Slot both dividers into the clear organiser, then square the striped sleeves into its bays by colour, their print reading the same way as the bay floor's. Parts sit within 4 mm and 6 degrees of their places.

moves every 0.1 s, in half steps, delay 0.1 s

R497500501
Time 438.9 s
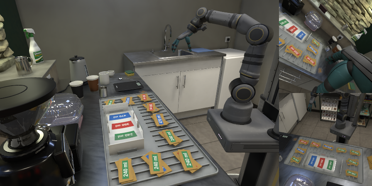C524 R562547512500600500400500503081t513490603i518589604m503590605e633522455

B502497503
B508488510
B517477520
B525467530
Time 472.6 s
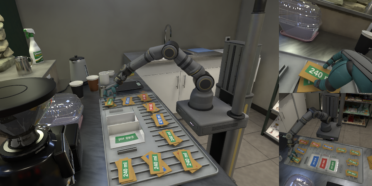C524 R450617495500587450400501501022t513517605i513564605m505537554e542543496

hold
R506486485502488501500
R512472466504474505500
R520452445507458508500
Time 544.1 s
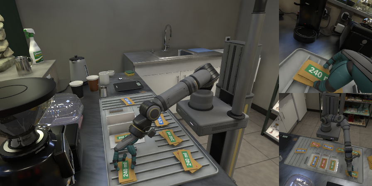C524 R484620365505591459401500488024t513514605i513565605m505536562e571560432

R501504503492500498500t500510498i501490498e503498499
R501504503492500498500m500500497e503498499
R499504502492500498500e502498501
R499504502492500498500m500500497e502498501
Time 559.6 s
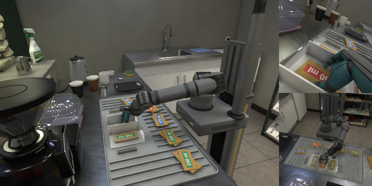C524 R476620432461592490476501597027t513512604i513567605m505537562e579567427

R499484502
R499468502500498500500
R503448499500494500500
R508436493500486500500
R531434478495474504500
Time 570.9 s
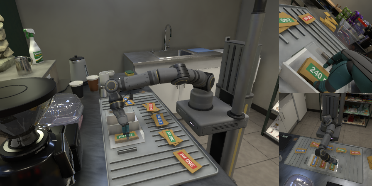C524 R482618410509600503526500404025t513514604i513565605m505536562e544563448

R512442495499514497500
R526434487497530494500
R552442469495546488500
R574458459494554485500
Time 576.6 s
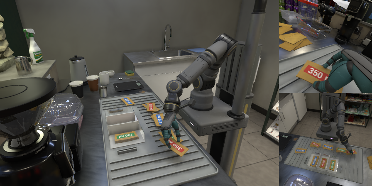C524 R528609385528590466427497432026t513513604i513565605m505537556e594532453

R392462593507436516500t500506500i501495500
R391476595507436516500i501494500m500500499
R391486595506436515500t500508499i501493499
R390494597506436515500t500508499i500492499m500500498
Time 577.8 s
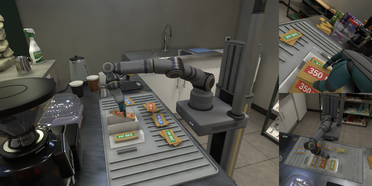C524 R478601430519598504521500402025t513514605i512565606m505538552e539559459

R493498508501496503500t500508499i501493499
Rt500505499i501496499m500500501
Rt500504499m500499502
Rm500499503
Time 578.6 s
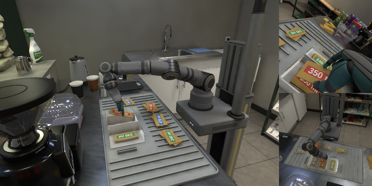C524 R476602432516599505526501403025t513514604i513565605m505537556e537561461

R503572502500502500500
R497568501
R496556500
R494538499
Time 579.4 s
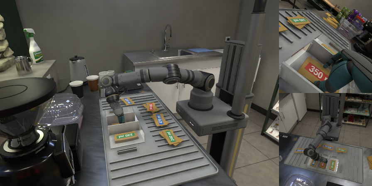C524 R476619432517598505525500403025t513514604i513565605m505537556e537565457

R500500500499500506500t499500500i500500499m500500504
R502498501t500498500i500501500m500500505
Ri500502500
hold
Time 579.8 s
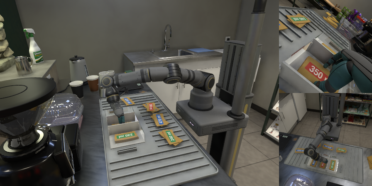C524 R476619431515599504525500403026t513513604i513565605m505537560e538564456

hold
hold
R499484502
R499466502
R499440502
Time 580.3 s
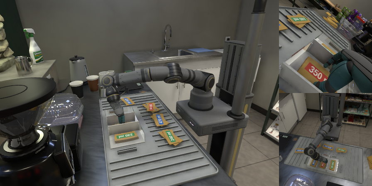C524 R476618431514599504525501403028t513512604i513567605m505537562e538564456

R499420502
R499408502
R501406503
R502416501
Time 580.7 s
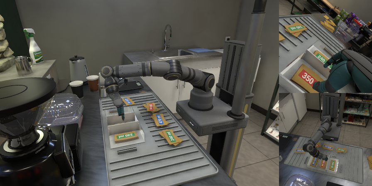C524 R476605431514599504525501403028t513512604i513567605m505537562e538561458

R502432501
R502458501
hold
R499494502
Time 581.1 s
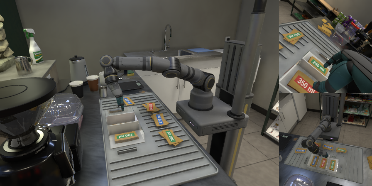C524 R477594431514599504525501403028t513512604i513567605m505537562e538558461

hold
hold
hold
hold
R498492503503504502500
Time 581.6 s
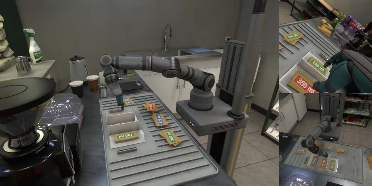C524 R476594432514599504525501403028t513512604i513567605m505537562e537558462

R497480510512510507500
R494462519520520514500
R491442532528532520500
R490418547533544528500e554438487
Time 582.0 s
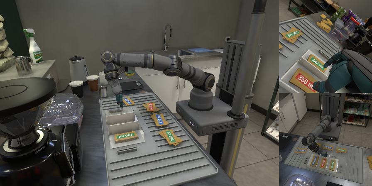C524 R475590434510599511517509402028t513512604i513567605m505537562e539556461

R492394567536556534500e568426490
R496370592533568539500e583418496
R506350623528580543500e594416505
R520338660520592546500e606414520
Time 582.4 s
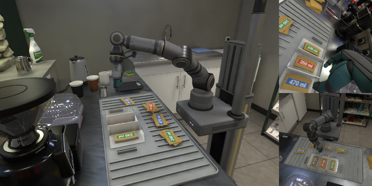C524 R474572446498596529480528406028t513512604i513567605m505537562e550545459

R537344702509600544500e613416541
R553372741498606540500e613422564
R566420774488608530500e607432588
R568478770476598519500e591444607
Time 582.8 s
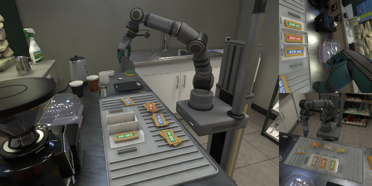C524 R480547480493593537426520436028t513512604i513567605m505537562e568530464

R553514707464566512500e571462611
R526526620456528509500e547478604
R500532553451502509500e523490593
R483544522450492506500e501498588
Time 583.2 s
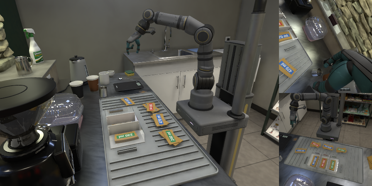C524 R489547512496598517407502464028t513512604i513567605m505537562e582522482

R472564509449490501500e483506582
R465582501453490494500e467512575
R459598491459490488500e453518563
R460610482463492484500e445520552
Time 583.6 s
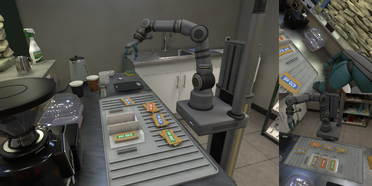C524 R484558513495599487409491460028t513512604i513567605m505537562e580523497

R464614475469492482500e442524538
R470612472474494481500e441524527
R476606468481494480500e443524516
R481596469487496481500e448522507
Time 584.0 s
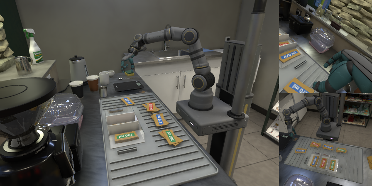C524 R479577508507595469410493457028t513512604i513567605m505537562e571527505

R486584472491496483500e455520502
R490568476494498485500e464516498
R495550484497498489500e473512499
R497530489e483506497
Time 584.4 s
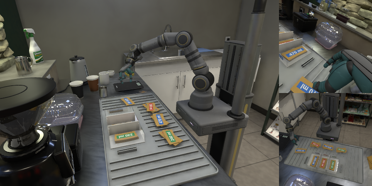C524 R477591503517592464410499456028t513512604i513567605m505537562e562530506

R498514495
hold
R500502500
hold
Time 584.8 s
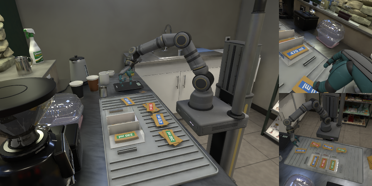C524 R477594502519592464411501455028t513512604i513567605m505537562e560531506

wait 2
R500516500t500497500i500503500
R500536500
R500560500498500499500i500502500
R500576500
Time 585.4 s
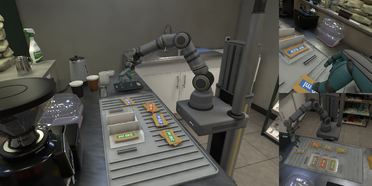C524 R477598502519591464411501455031t513510604i513570605m505537562e560531506

R500584500
R500582500
R500570500
R498556499
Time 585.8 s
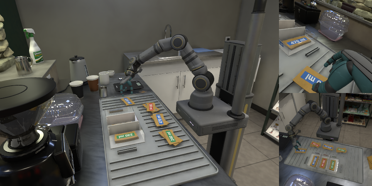C524 R477612502519591464411501455032t513509604i513570605m505537562e556534509

R499536497
hold
R500504500
hold
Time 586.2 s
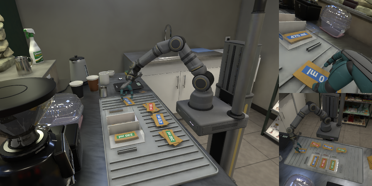C524 R477618502519591464411501455032t513509604i513570605m505537562e554537510

hold
R499508502
R497516501
R498518499502498501500
R498516499
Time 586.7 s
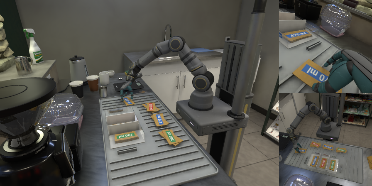C524 R477619502519591464411501455032t513509604i513570605m505537562e553537511

R500510500
R500506500500500500500t500502500i500498500
R500502500497500498500t500505500i500496500
R500502500495500497500t500509500i501492500m500500498
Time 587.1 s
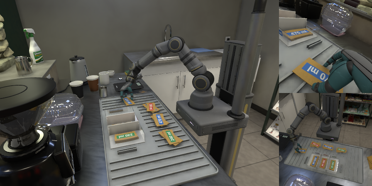C524 R477621502519592464411500454031t513509604i513569605m505537562e553538511

R499502502493500496500t500511499i501490499m500500497
R499504502491500495500t500510499i501491499
R499504502491500495500m500500497
R500504500491500495500
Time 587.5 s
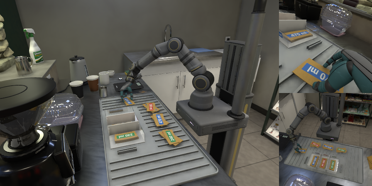C524 R477621502521589460411500454028t513511604i513567605m505537559e552539512

R500504500493502496500m500500497
R500502500493502496500
R500498500
R500492500497500498500m500500498
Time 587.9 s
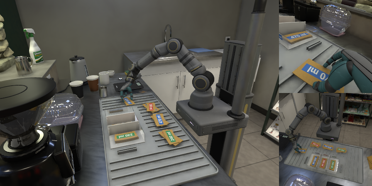C524 R477621502522587457411500455028t513512604i514567605m505537556e551540513

R498482499
R500476500
R500480500m500501498
hold
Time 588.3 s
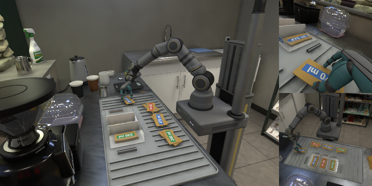C524 R477618502523587456411500455028t513512604i514567605m505537554e551540513

hold
hold
hold
R499490486501516498500
R496482470501534498500
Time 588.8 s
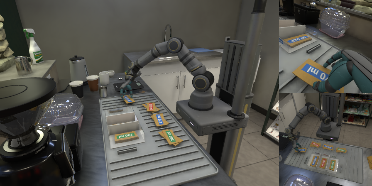C524 R477617502523587456411500455028t513512604i514567605m505538553e552539513

R496472454503550499500
R496470445504560497500
R497468441504566497500
R498468439504568497500
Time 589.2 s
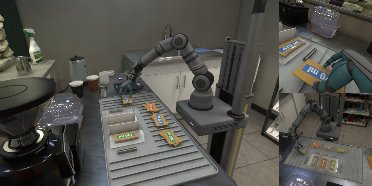C524 R476613496512587452402502478028t513512604i514567605m505538553e558532506

R498472439505568498500
R498476439505566498500
R496482445503558499500
R496486454503548499500
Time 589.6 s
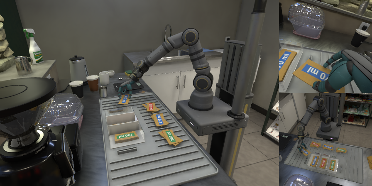C524 R475609485495588453402504518028t513512604i514567605m505538553e569525496

R496490463503540499500
R496490463502536501500
R496492463502534501500
R496494463500534500500
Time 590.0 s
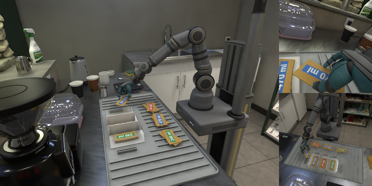C524 R474607478483589458410504543028t513512604i514567605m505538553e573524489

R496496463500532500500
R495496465502534501500e504504456
R492496457503544499500
R490494444504558500500
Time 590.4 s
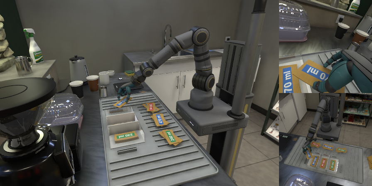C524 R473606472476589462420504559028t513512604i514567605m505538553e574524481

R489494434504566500500
R491494431505568503500
R492498436503562502500
R494500441503554499500
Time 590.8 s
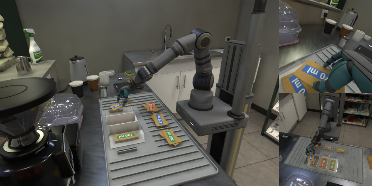C524 R471605462465590475445502584028t513512604i514567605m505538553e572527468

R496502454501544498500
R496502466501532498500
R497502480501518498500
R499500490500508500500
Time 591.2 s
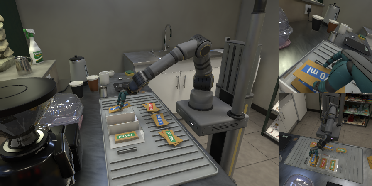C524 R470605454460591487471501596028t513512604i514567605m505538553e568533458

hold
hold
hold
R498516503
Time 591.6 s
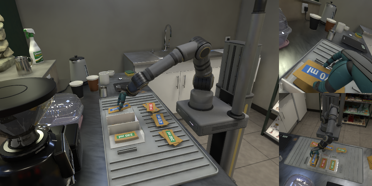C524 R470605453459591488474501597028t513512604i514567605m505538553e568535456

R497534505503502499500
R497550505
R498554503
R501550503
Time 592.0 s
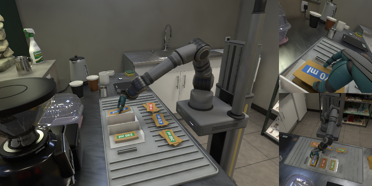C524 R470611453459591490475500597028t513512604i514567605m505538553e566536454

R501540503
R502528501
R502518501
hold
